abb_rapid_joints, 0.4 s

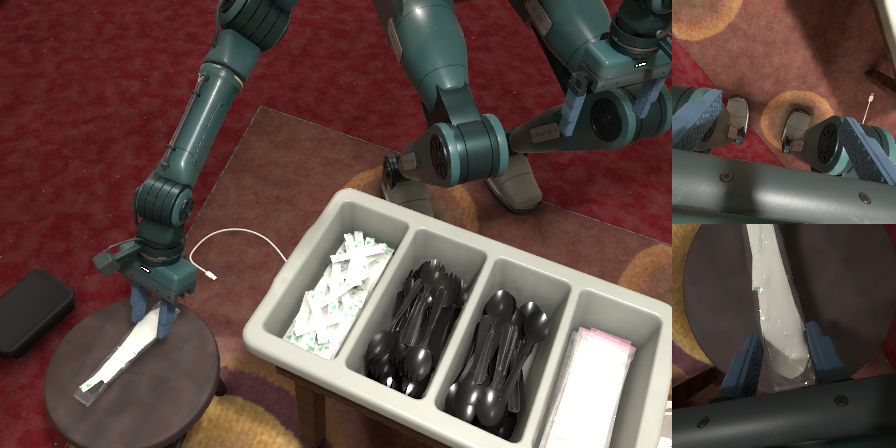R joints -15 40 22 56 42 -41 13, 255 -689 269, 27 -32 -91, -78 -62 -1, 41. L joints 44 12 -70 118 51 -115 89, 288 -3 516, 0 0 -100, 0 -100 0, 110. Torso joints 49. Camera 854 -592 1140, -61 20 -77, 31 95 0
T_ROB_R: MoveAbsJ [-14.7,40.1,22.2,55.8,42.1,-41.3,13.5], vmax, fine, tool0;
T_ROB_R: g_MoveTo 41.4;
T_ROB_L: MoveAbsJ [44.1,11.6,-70.0,118.2,50.9,-115.2,89.3], vmax, fine, tool0;
T_ROB_L: g_MoveTo 110.0;
Set_torso [49.5];

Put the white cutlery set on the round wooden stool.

T_ROB_R: MoveAbsJ [-4.4,38.5,18.0,38.4,46.0,-32.8,2.7], vmax, fine, tool0;
T_ROB_R: g_MoveTo 31.9;
